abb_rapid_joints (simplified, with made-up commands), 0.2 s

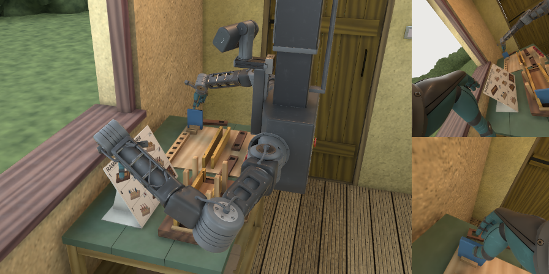R joints 88 68 -108 54 62 -53 99, 578 -762 156, 30 1 -95, 1 -100 0, 27, tips 15 26 124, 24 67 125, 6 68 125, -10 40 66. L joints 92 85 -70 107 128 -68 -37, 470 328 433, 13 -23 -97, -48 84 -26, 96, tips 15 12 123, 21 -106 124, 4 -106 125, -13 -107 122. Torso joints 397. Base. Camera -97 1332 1104, 25 -85 -46, -96 -28 0
T_ROB_R: MoveAbsJ [87.6,68.2,-108.3,54.1,62.1,-52.8,98.5], v10, fine, tool0;
T_ROB_R: g_MoveTo 27.0;
T_ROB_R: Set_thumb [14.6,25.8,124.3];
T_ROB_R: Set_index [23.5,67.5,125.3];
T_ROB_R: Set_middle [5.9,68.0,125.3];
T_ROB_R: Set_ring [-9.8,40.4,66.0];
T_ROB_L: MoveAbsJ [92.1,85.3,-69.8,107.4,127.6,-68.3,-36.9], v10, fine, tool0;
T_ROB_L: g_MoveTo 96.0;
T_ROB_L: Set_thumb [15.1,12.0,123.1];
T_ROB_L: Set_index [21.1,-105.7,124.2];
T_ROB_L: Set_middle [4.0,-106.3,125.3];
T_ROB_L: Set_ring [-12.5,-106.8,121.6];
Set_torso [397.4];
Set_base [0.0,0.0,0.0];

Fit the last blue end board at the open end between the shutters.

T_ROB_R: MoveAbsJ [87.3,67.8,-108.4,53.5,62.0,-52.8,98.5], v20, fine, tool0;
T_ROB_R: g_MoveTo 27.2;
T_ROB_R: Set_thumb [14.8,25.7,124.3];
T_ROB_R: Set_index [23.5,68.2,125.3];
T_ROB_R: Set_middle [5.9,67.7,125.4];
T_ROB_R: Set_ring [-9.8,40.4,65.4];
Set_base [-0.1,0.0,0.0];
